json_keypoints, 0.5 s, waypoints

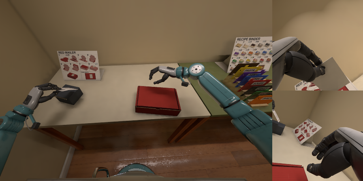R 573 -105 178, 6 57 -82, 56 66 50, 22, tips 15 28 124, 21 65 125, 4 65 125. L 490 426 181, 80 -37 -47, -46 12 -88, 0, tips 15 -43 123, 21 -52 125, 1 -52 124. Base. Head 0 48. Camera 138 0 566, 67 0 -74, 0 -100 0
{"right": {"points": [566.6, -173.1, 276.5, 561.5, -118.4, 167.8, 585.0, -91.0, 188.4], "thumb": [15.1, 28.4, 124.4], "index": [20.7, 64.6, 125.4], "middle": [4.2, 65.3, 125.4]}, "left": {"points": [393.6, 470.0, 237.5, 485.1, 427.0, 172.1, 494.3, 424.7, 189.6], "thumb": [15.0, -43.3, 123.0], "index": [20.6, -51.9, 125.3], "middle": [1.3, -52.0, 124.5]}, "base": [0.0, 0.0, 0.000], "head": [-0.001, 0.837]}

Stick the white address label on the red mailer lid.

{"right": {"points": [566.4, -172.6, 276.7, 561.3, -118.1, 167.9, 584.9, -90.5, 188.7], "thumb": [15.2, 28.3, 124.3], "index": [20.7, 64.8, 125.5], "middle": [4.2, 65.3, 125.5]}, "left": {"points": [376.1, 338.0, 260.2, 464.4, 299.8, 187.8, 475.2, 297.4, 205.1], "thumb": [19.0, -75.3, 105.0], "index": [18.9, -25.5, 110.4], "middle": [4.8, -40.1, 117.9]}, "base": [0.1, -0.6, 0.000], "head": [-0.003, 0.839]}
